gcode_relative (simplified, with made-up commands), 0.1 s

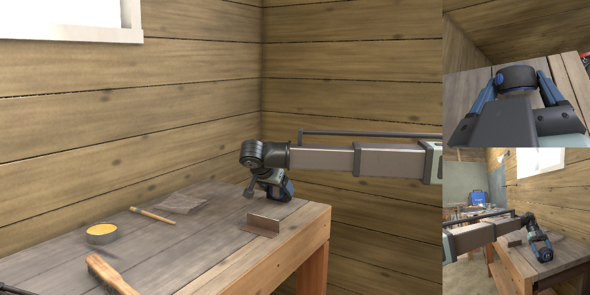R 642 453 42, 32 -67 -67, -90 -44 0, 75. Camera -358 1196 450, 86 -46 -22, -47 -88 0

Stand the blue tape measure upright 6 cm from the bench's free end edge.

G91 G1 X0.0 Y0.0 Z-1.8 A0.0 B0.0 C0.0 S65.7
